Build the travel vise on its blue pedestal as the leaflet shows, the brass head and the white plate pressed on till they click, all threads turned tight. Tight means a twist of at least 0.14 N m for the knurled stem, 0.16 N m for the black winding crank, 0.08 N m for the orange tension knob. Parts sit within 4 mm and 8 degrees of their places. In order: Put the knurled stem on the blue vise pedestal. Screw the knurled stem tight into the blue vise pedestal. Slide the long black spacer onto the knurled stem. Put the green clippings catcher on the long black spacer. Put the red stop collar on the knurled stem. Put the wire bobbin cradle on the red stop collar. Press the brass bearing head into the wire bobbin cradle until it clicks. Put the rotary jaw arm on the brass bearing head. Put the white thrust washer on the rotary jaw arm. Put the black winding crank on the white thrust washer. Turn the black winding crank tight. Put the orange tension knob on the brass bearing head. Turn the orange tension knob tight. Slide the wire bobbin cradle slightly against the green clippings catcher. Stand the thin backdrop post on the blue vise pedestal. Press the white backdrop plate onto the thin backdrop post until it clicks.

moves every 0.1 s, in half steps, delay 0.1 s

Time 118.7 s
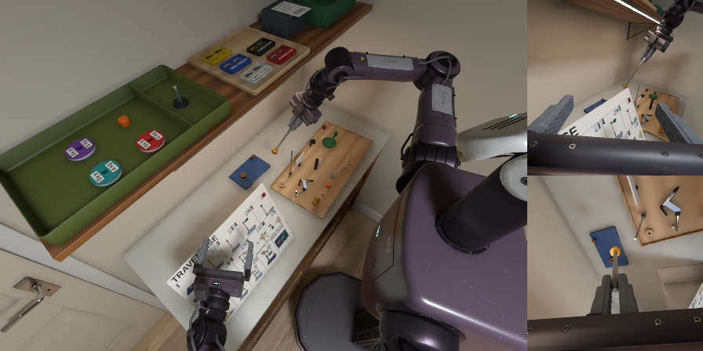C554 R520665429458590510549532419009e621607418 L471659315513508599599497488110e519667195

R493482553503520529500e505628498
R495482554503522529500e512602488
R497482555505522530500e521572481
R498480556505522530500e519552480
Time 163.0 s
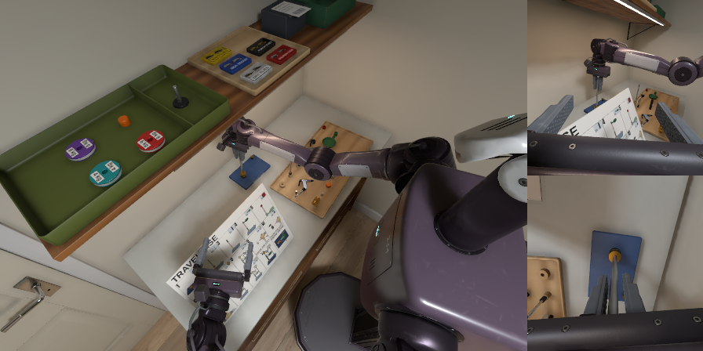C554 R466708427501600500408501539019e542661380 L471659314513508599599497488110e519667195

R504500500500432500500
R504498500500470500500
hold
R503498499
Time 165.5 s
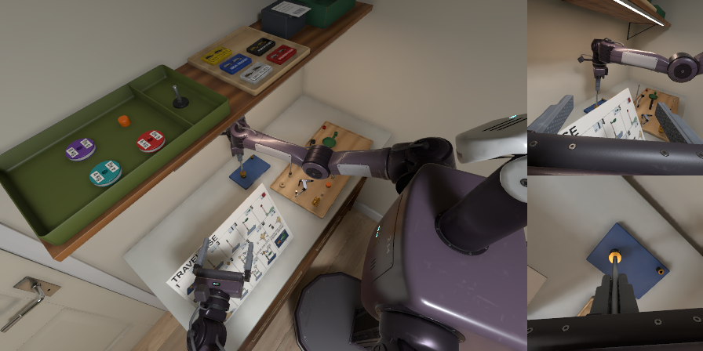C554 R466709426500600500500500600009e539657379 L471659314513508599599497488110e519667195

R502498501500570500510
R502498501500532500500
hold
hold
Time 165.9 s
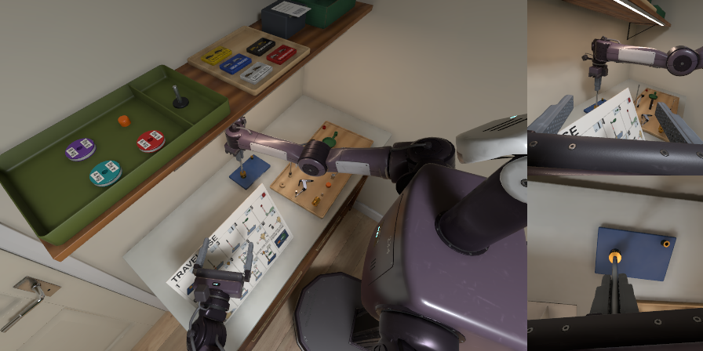C554 R466709426500600500548500588009e536652378 L471659314513508599599497488110e519667195

hold
R504498500500500500500
R507498499500488500500
R507498499500462500500
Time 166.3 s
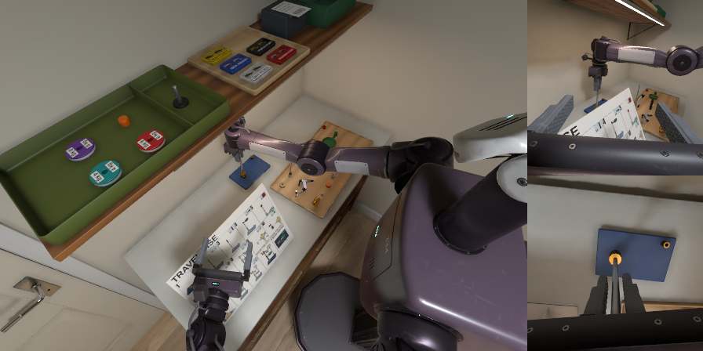C554 R465709427500600500548500588019e535651378 L470659315512508599599497488110e519667195

R506498500500436500500
R506498500500418500500
R506500500500406500500
R504498500499404502500
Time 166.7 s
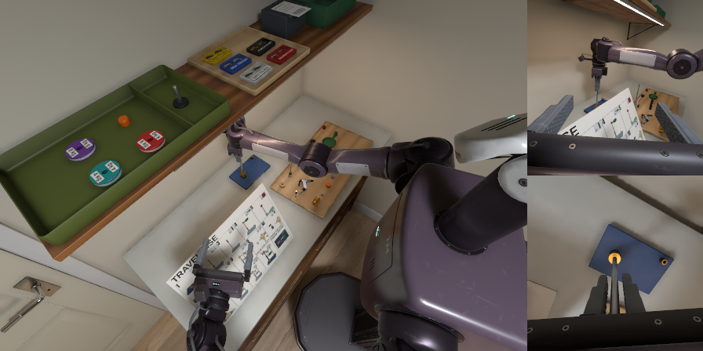C554 R466709426500600500505500600019e538656378 L471659314512508599599497488110e519667195

R504498500499404502500
R504498500500404500500
R505498498500404500500
R503498499499404502500
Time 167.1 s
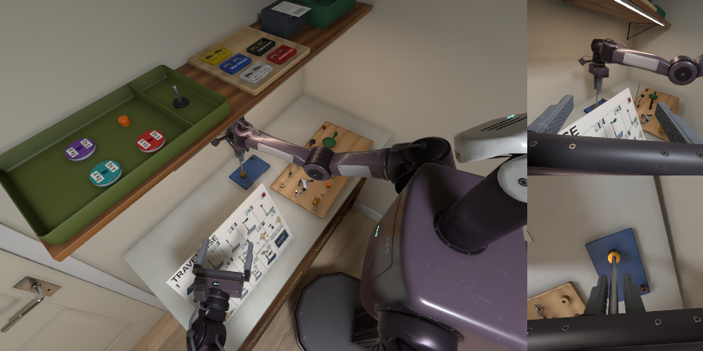C554 R466709427500600500435500576019e542661379 L471659314513508599599497488110e519667195

R503500499499406502500
R503498499500408500500
R504498500500432500500
R504498500500470500500
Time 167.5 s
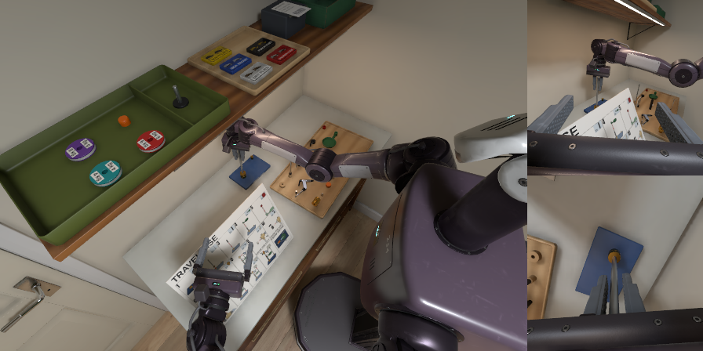C554 R466709426500600500401500513019e543663380 L471659314513508599599497488110e519667195

hold
hold
hold
R503498499500500500481
hold
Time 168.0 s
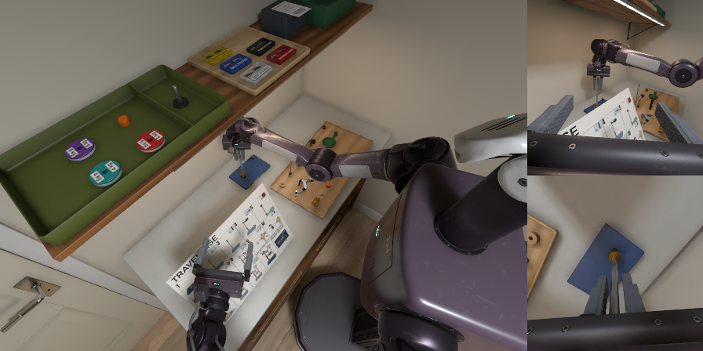C554 R466709426500600500400500500019e544663380 L471659314513508599599497488110e519667195

hold
R504498500
hold
hold
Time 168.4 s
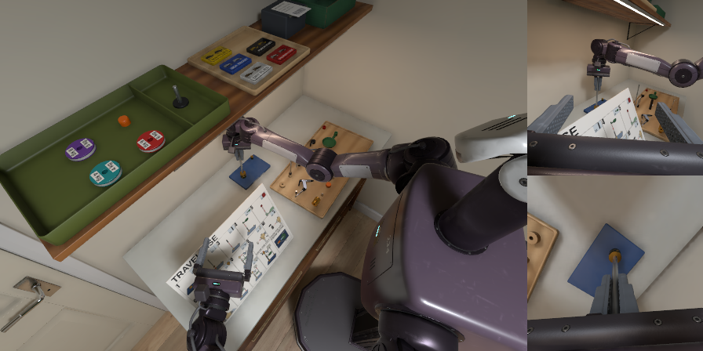C554 R466709426500600500400500499009e544663380 L471659314513508599599497488110e519667195

R502498501499514502500
R502498501499538502500
R502498501499564502500
R502498501499584502500
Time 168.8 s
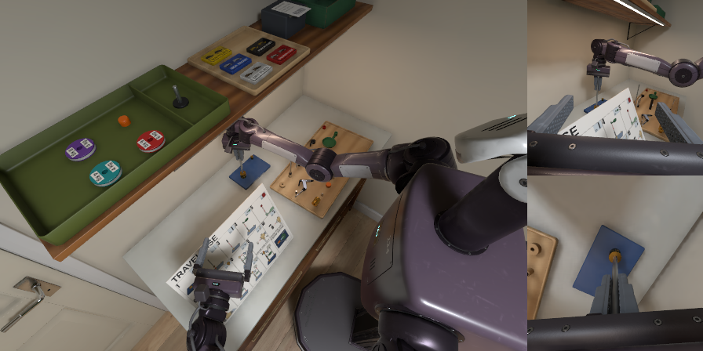C554 R466709426500600500402500519009e543663380 L471659314513508599599497488110e519667195

R502498501499594502500
R500498500499598502500
R499498502499598502500e486480498
R501498503499598502500
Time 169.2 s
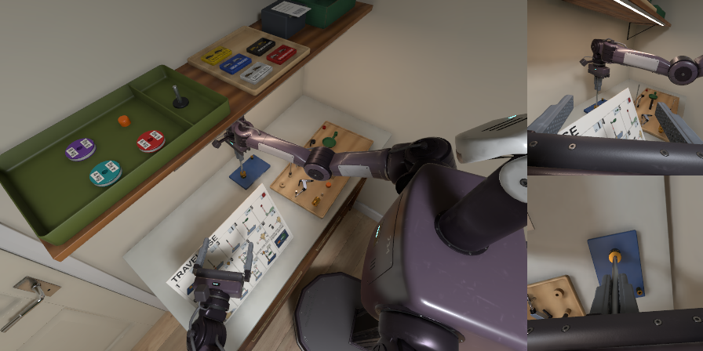C554 R466709426500600500439500579009e541661379 L471659314513508599599497488110e519667195

R501498503501600503500
R501498503501600503500
R501498503501596503500
R501498503502592501500
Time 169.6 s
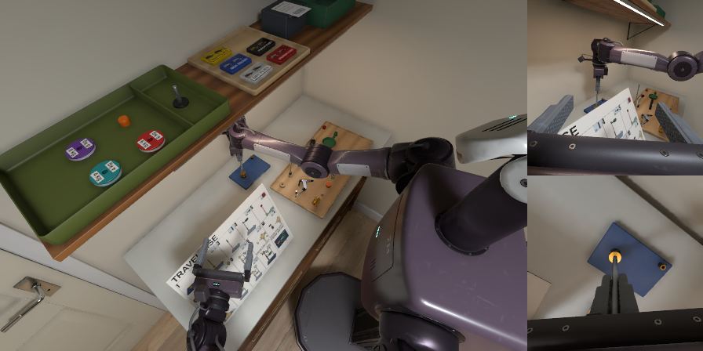C554 R466709426500600500510500600009e539656379 L471659314513508599599497488110e519667195

R501498503502570501510
R501498503502532501500
hold
hold
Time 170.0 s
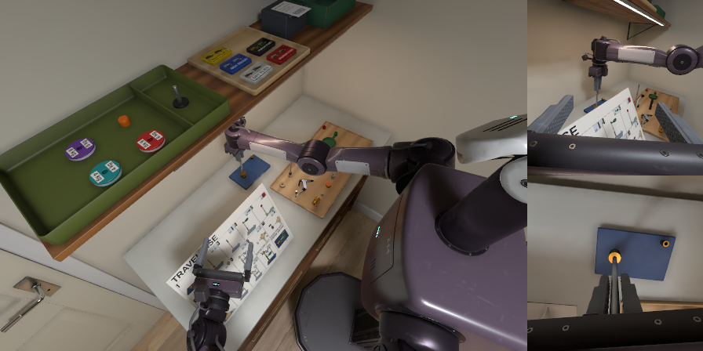C554 R466708427500600500548500587019e535651378 L471659314513508599599497488110e519667195

R504498500500486500500
R507498499500462500500
R507498499499438502500
R507498499499418502500
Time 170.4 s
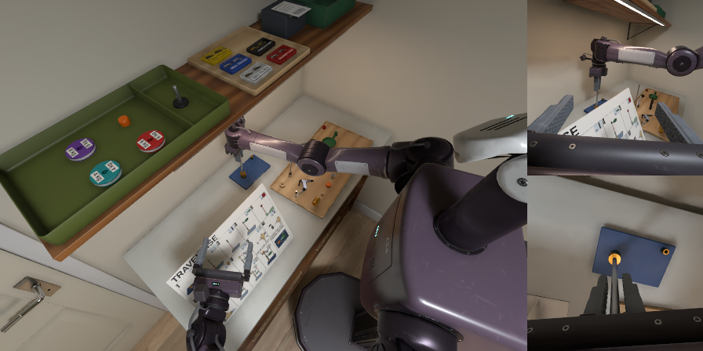C554 R465709427500600500530500595019e536652378 L471659314512508599599497488110e519667195

R506498500500406500500
R504500500500404500500
R503498499500404500500
R504498500500402500500
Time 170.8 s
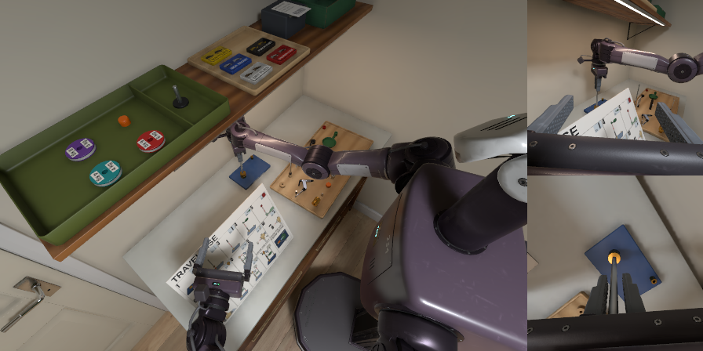C554 R465709427500600500459500591019e540658379 L471659314513508599599497488110e519667195

R504498500499402502500
R505498498499404502500
R504498500500406500500
R504500500500410500500
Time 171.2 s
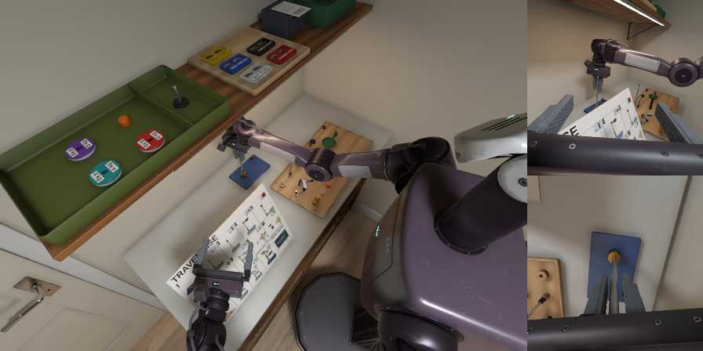C554 R466709426500600500408500538019e543662379 L471659314513508599599497488110e519667195

R503498499500434500500
R503498499500470500500
hold
hold
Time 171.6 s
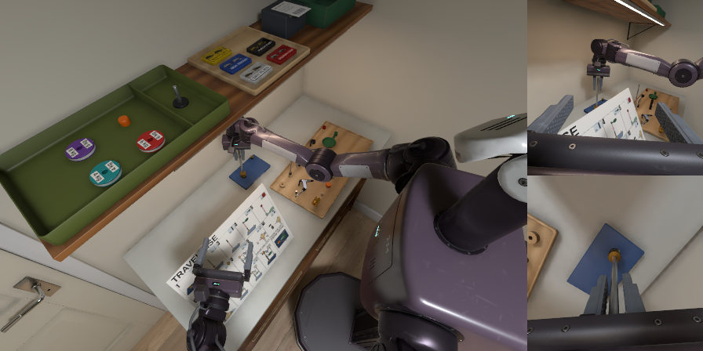C554 R466709426500600500400500499019e544663380 L471659314513508599599497488110e519667195

R504498500
R506498500499502502481
hold
hold
hold
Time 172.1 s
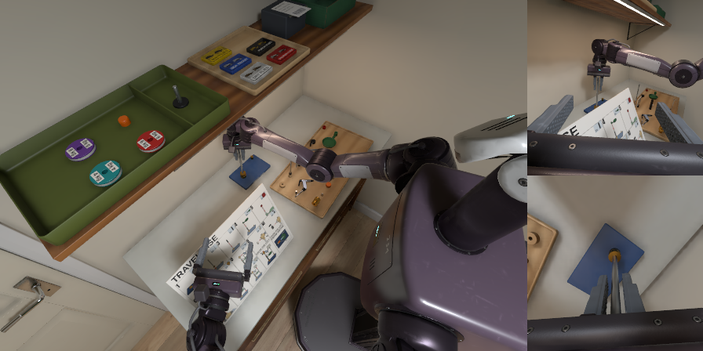C554 R466709427499600500400499500012e544664380 L471659314513508599599497488110e519667195

R503498499500500500500
hold
R503498499499504502500
R503498499499526502500
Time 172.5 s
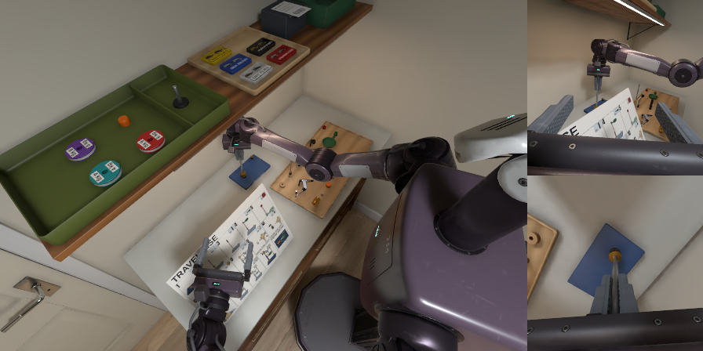C554 R466709427500600500400500500009e544663380 L471659314513508599599497488110e519667195

R503498499499550502500
R503500499499574502500
R503500499499590502500
R503500499499596502500
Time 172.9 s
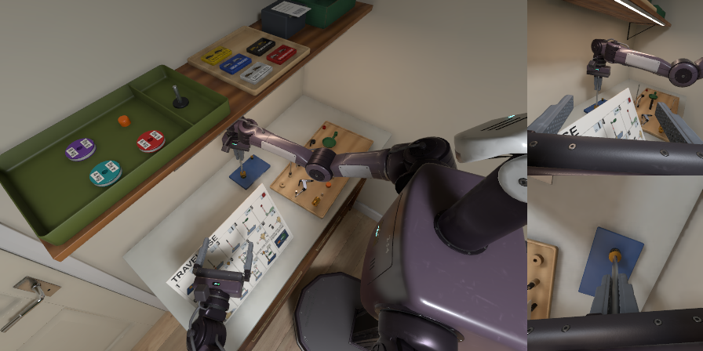C554 R466709427500600500407500536009e543663380 L471659314513508599599497488110e519667195

R503500499499598502500e488484497
R503500499499598502500
R500500500499598502500
R500500500499596502500
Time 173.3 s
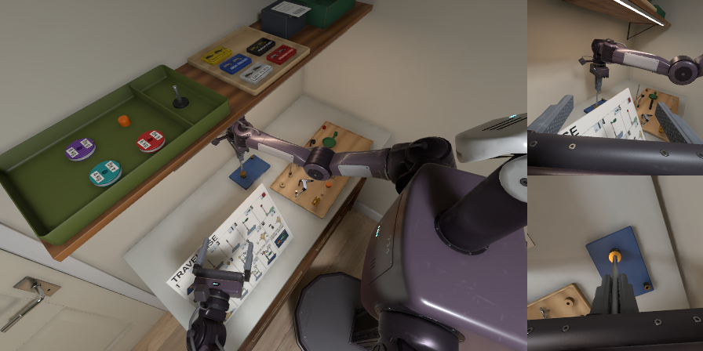C554 R466709426500600500456500590009e541660379 L471659314513508599599497488110e519667195

R502500501501596503500e480470496
R501500503502594501500e481470494
R501500503502584501510
R501500503502550501500
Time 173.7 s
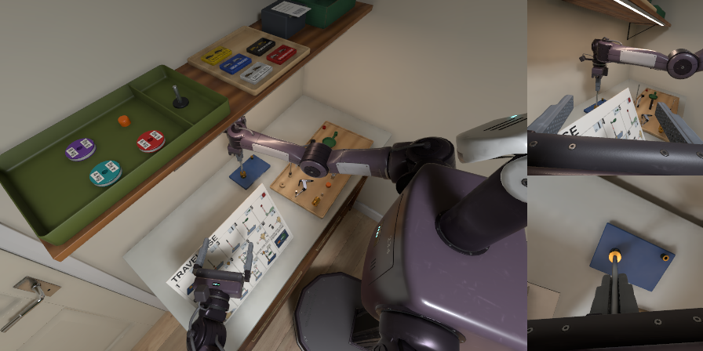C554 R466709426500600500528500596009e537654378 L471659314513508599599497488110e519667195

R501500503502516501500
hold
hold
hold
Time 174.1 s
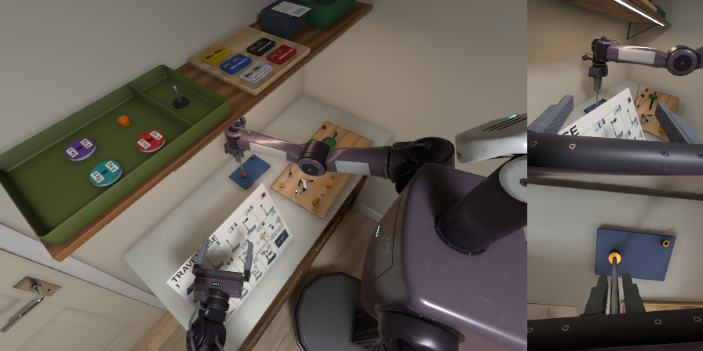C554 R466709427500600501549499587019e535652378 L470659314512508599599497488110e519667195

R507496499499496502500
R507496499500476500500
R506498500500452500500
R504498502500428500500
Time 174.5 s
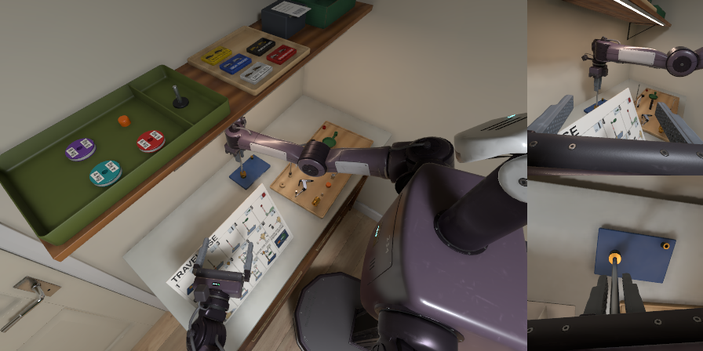C554 R466709426500600501542500591019e536653378 L471659314512508599599497488110e519667195

R504500500500412500500
R505498498500406500500
R507498499500406500500
R504498500499406502500
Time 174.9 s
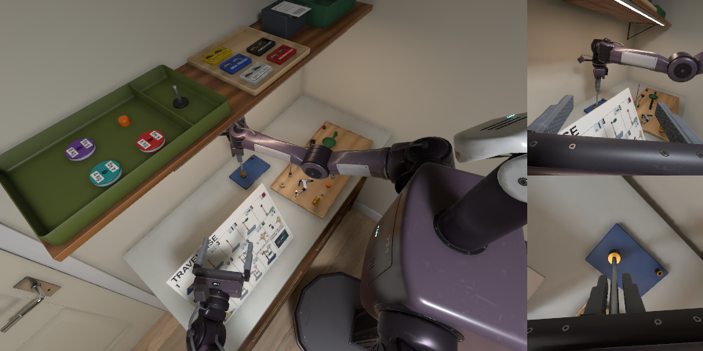C554 R466709426500600501480499598019e540658379 L471659314513508599599497488110e519667195

R504498500499406502500
R504498500500406500500
R504500500500408500500
R503498499500410500500
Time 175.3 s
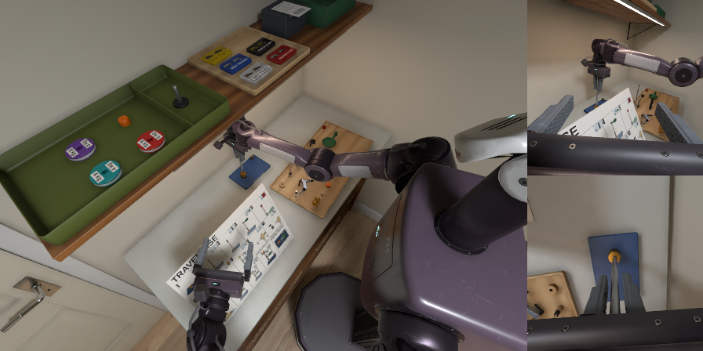C554 R466709426500600500419500559019e543662379 L471659314513508599599497488110e519667195

R503498499500420500500
R504498500500452500500
hold
hold
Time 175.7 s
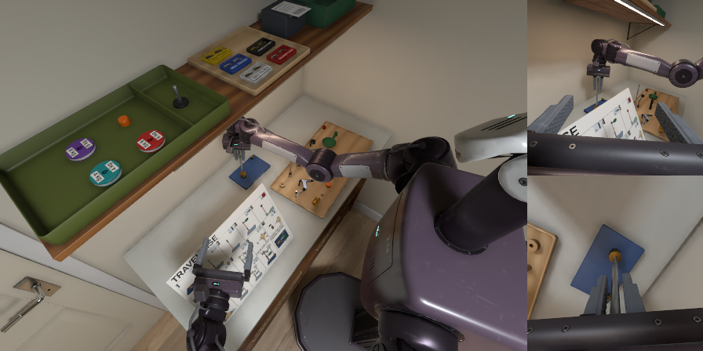C554 R466709426500600500400500506019e544663380 L471659314513508599599497488110e519667195

hold
R500500500
R500500500498500499481
hold
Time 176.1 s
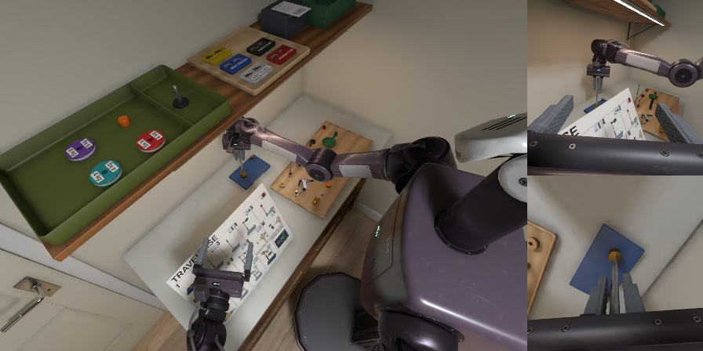C554 R466709427500600500400500506019e544663380 L471659314513508599599497488110e519667195

hold
hold
hold
hold
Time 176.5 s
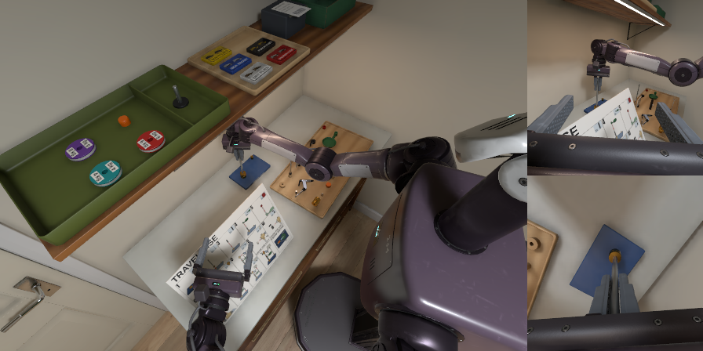C554 R466709427500600499400500506009e543662380 L471659314513508599599497488110e519667195

R502498501500504500500
R503498499500524500500
R503498499500546500500
R501498498500568500500
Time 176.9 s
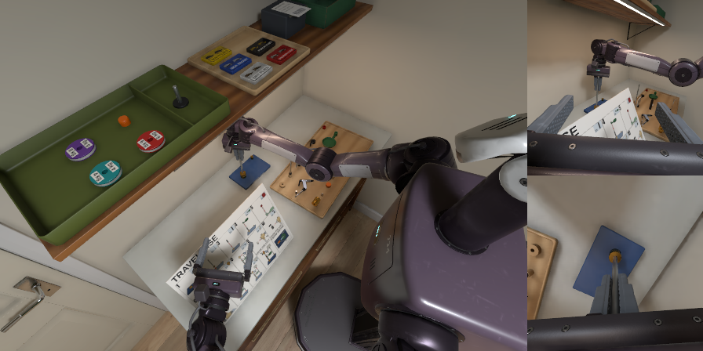C554 R466709427500600499402500519009e543662380 L471659314513508599599497488110e519667195

R500498500500584500500
R500498500500590500500
R500498500500592500500e490486498
R500498500500592500500
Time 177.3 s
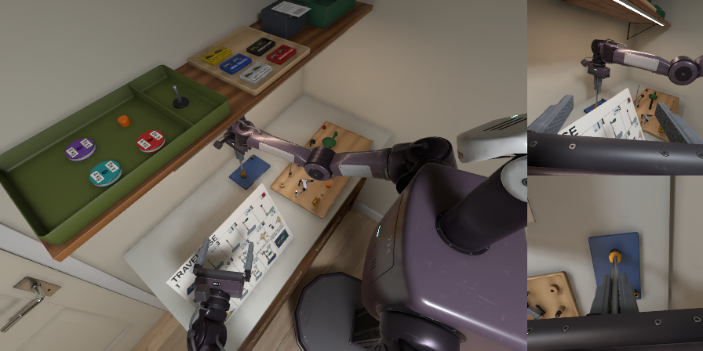C554 R466709426500600499432500573009e542661379 L471659314513508599599497488110e519667195

R500498500500592500500
R499498502500592500500
R499498502500590500500
R499498502502586501500
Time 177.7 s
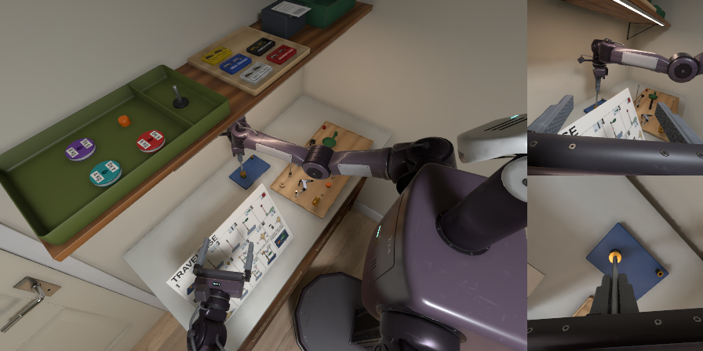C554 R466709426500600500495500600009e539658379 L471659314513508599599497488110e519667195

R499498502502578501510
R499498502500548500500
R499498502500518500500
hold
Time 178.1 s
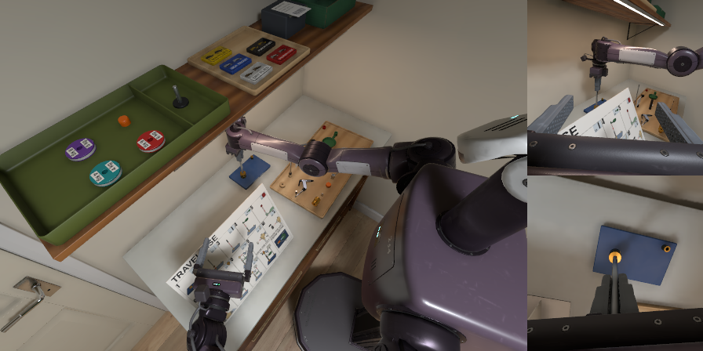C554 R466709426500600500539500592015e536652378 L471659314513508599599497488110e519667195

R504498500500496500500
R507496499501472503500
R509498499501444503500
R509498499500418500500
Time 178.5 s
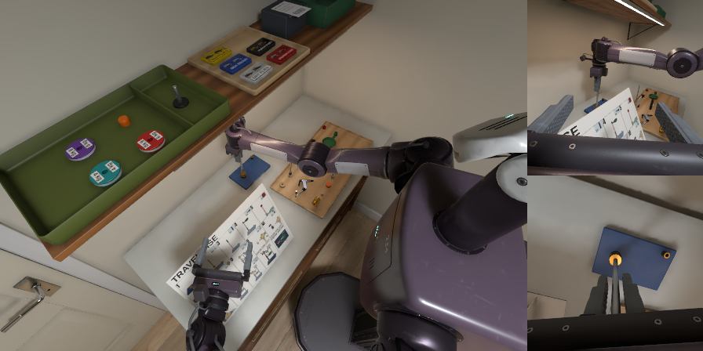C554 R465709426499600500525500597019e536654378 L470659314512508599599497488110e519667195

R504498500500400500500
R503500499500392500500
R504500500500392500500
R504498502500392500500
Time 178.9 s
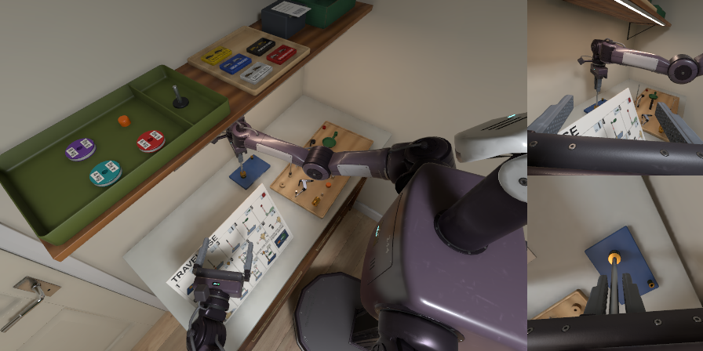C554 R465709426500600500450500587019e540659379 L471659314513508599599497488110e519667195

R504498500500392500500
R505498498499396502500
R505500498498408499500
R503498499500446500500
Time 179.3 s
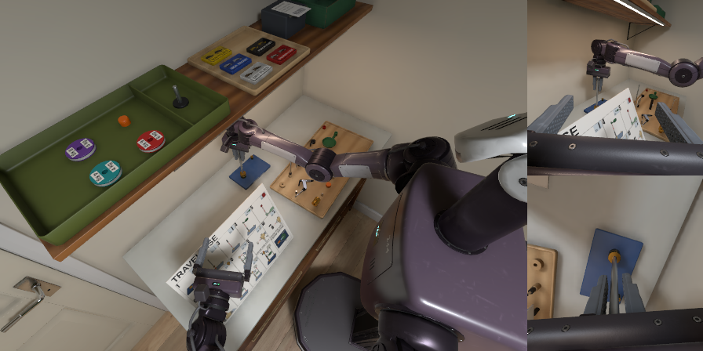C554 R466709426500600500403500523019e543663379 L471659314513508599599497488110e519667195

R502498501499484502500
hold
hold
R505496498501500498500
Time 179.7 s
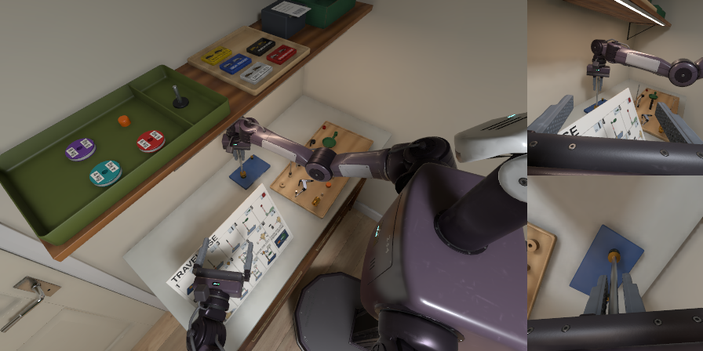C554 R466709427500600499400500508019e543663380 L471659314513508599599497488110e519667195

R505496498503500499481
hold
R504498500500500500500
R504498500
hold
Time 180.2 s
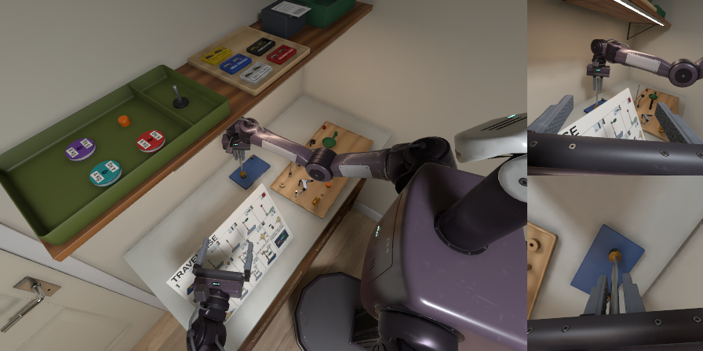C554 R466709426500600500400500508019e544663380 L471659314513508599599497488110e519667195

hold
hold
hold
R503498499500504500500
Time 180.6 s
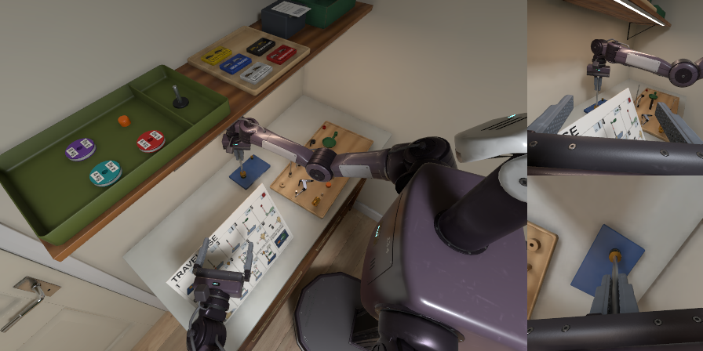C554 R466709426500600500400500508009e544663380 L471659314513508599599497488110e519667195

R504498500500524500500
R504498500500546500500
R503498499500568500500
R503498499500584500500
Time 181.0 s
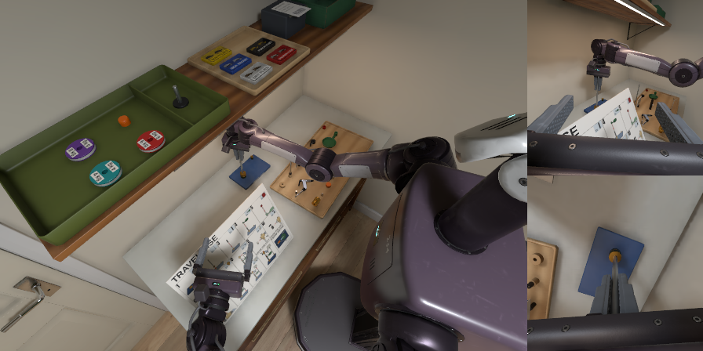C554 R466709426500600500405500533009e543663380 L471659314513508599599497488110e519667195

R503498499500588500500
R503498499500590500500
R503498499500590500500e486480498
R503498499500590500500
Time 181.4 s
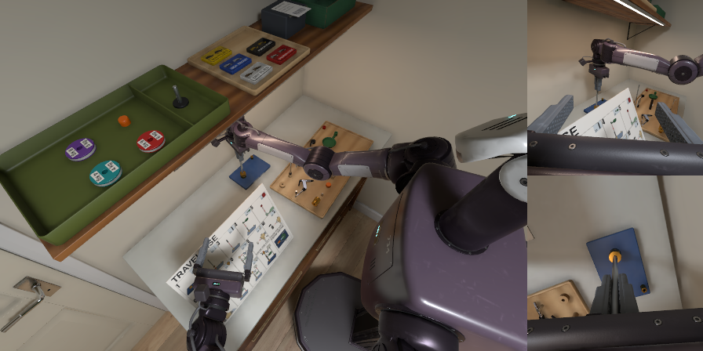C554 R466709426501600500448500585009e541660379 L471659314513508599599497488110e519667195

R502498501500590500500
R502498501499588502500
R502498501499586502500
R502498501500578500510
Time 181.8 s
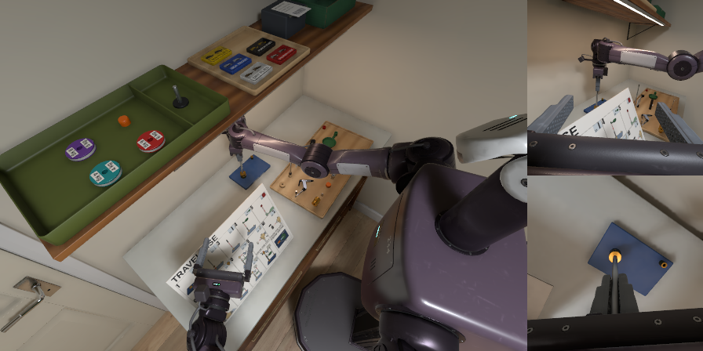C554 R466709426500600500514500599009e538656378 L471659314512508599599497488110e519667195

R502498501499546502500
R502498501499514502500
hold
hold
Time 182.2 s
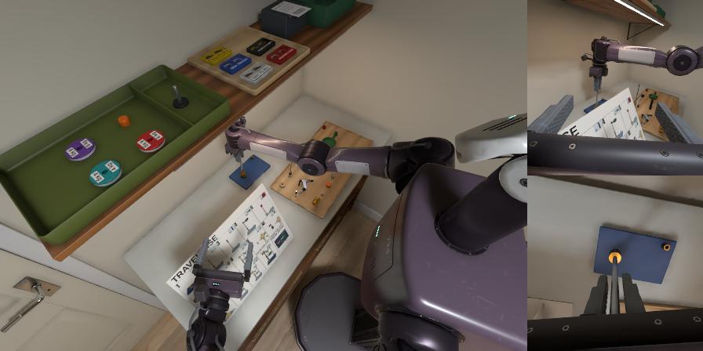C554 R466709426500600500542500591019e536652378 L470659314513508599599497488110e519667195

hold
R507498499500496500500
R507498499500476500500
R506498500500450500500
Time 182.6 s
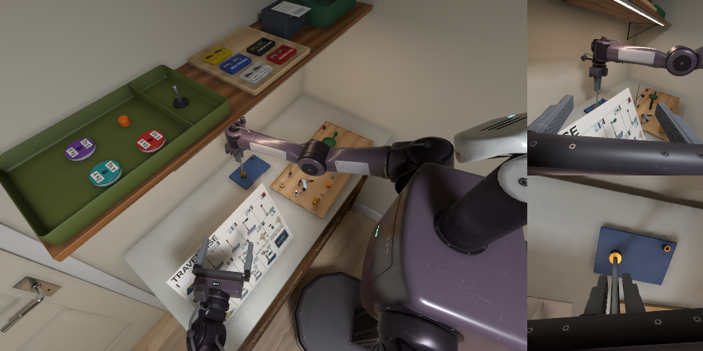C554 R466709426500600500538500592019e536652378 L471659314512508599599497488110e519667195

R504498500500426500500
R504498500500412500500
R506498500500406500500
R507500499500406500500
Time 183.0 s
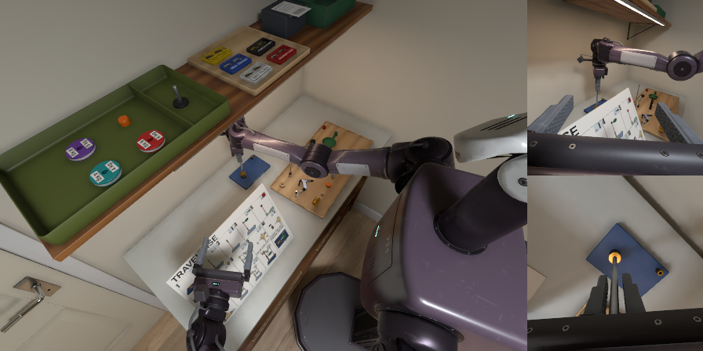C554 R466709426501600500480500598019e538656379 L471659314513508599599497488110e519667195

R504500500499410502500
R504498500499418502500
R504498500500450500500
hold
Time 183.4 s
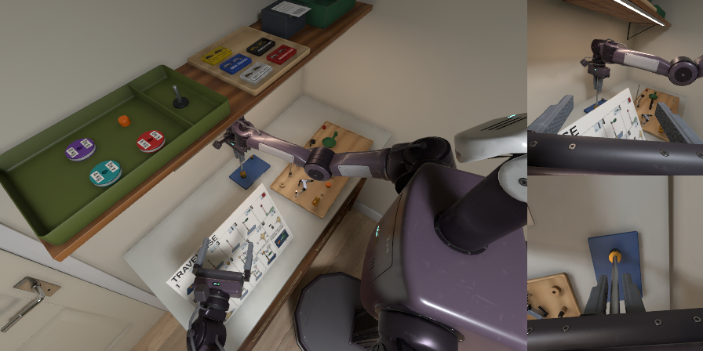C554 R466709426500600500425500566019e542661379 L471659314513508599599497488110e519667195

hold
R503498499499502502500
R501498498498502504481
hold
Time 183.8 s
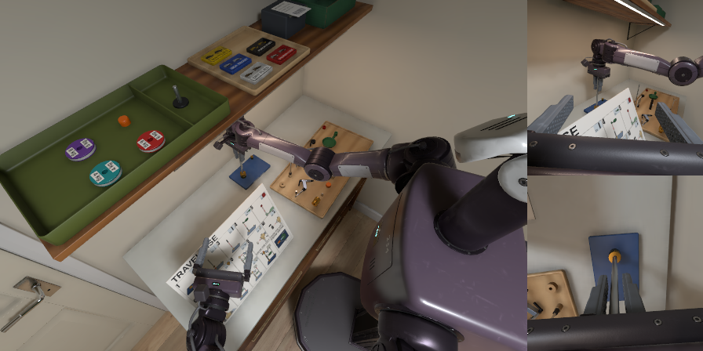C554 R466709426500600500423500564019e542661379 L471659314513508599599497488110e519667195

R504498500500500500500
hold
hold
hold
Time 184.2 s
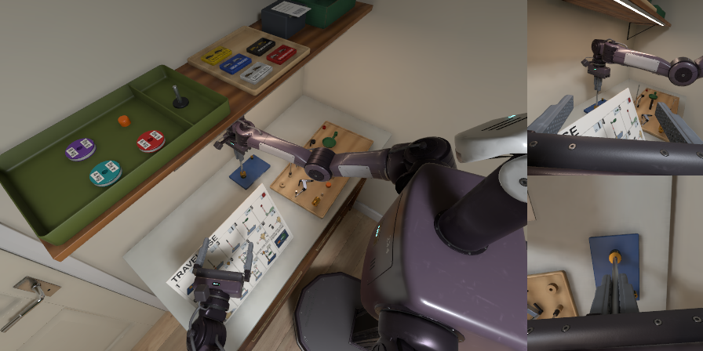C554 R466709426500600499424500564009e542662379 L471659314513508599599497488110e519667195

R502500501502504501500
R502500501502524501500
R502500501500546500500
R502500501500566500500
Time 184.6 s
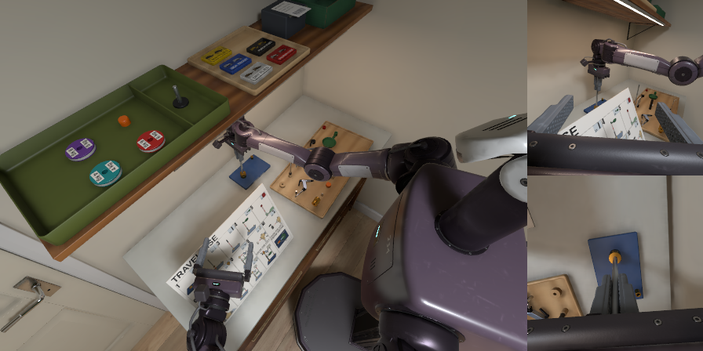C554 R466709426500600499432500574009e542661379 L471659314513508599599497488110e519667195

R504500502500582500500e488482497
R504498502500590500500
R502498501500592500500
R504498502500588500500
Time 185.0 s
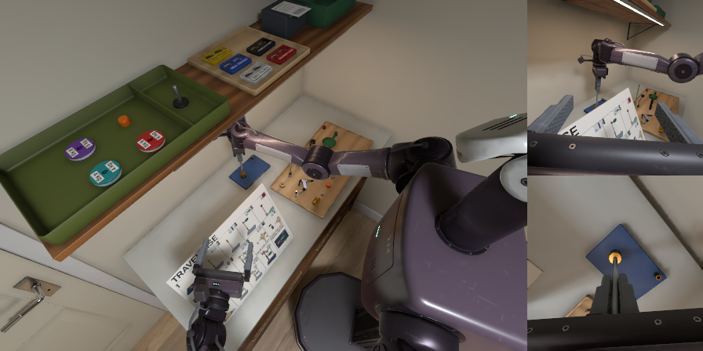C554 R466709426499600500488500599009e540658379 L471659314513508599599497488110e519667195

R504498502500578500500
R504498502500548500500
hold
hold
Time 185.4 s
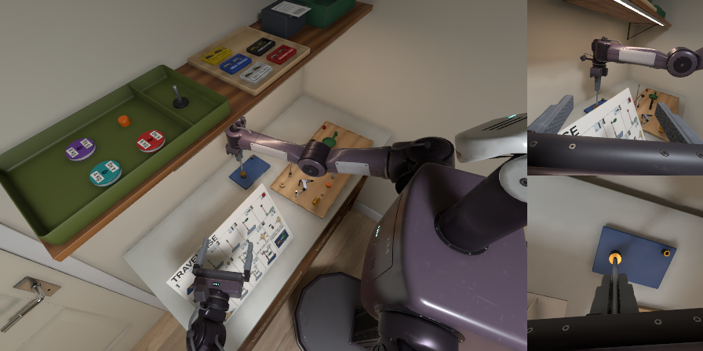C554 R465709426499600500533500594009e536653378 L471659314513508599599497488110e519667195

R506498500500500500520
hold
hold
hold
hold
